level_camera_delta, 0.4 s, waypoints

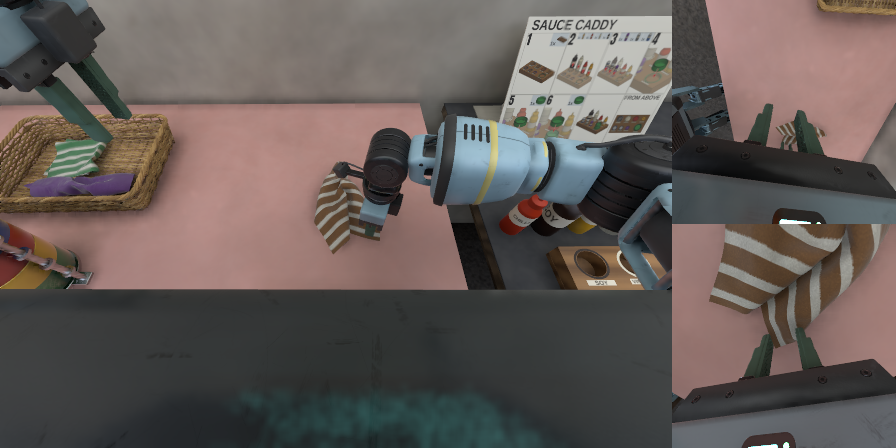R 82 522 301, 0 100 0, 31 0 95, 33. L -275 213 267, 0 100 0, 16 0 99, 31. Base. Head 0 60. Camera 1354, 0 87 50, 100 0 0

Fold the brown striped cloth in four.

R496515501500500500500 L500500500 B500500500
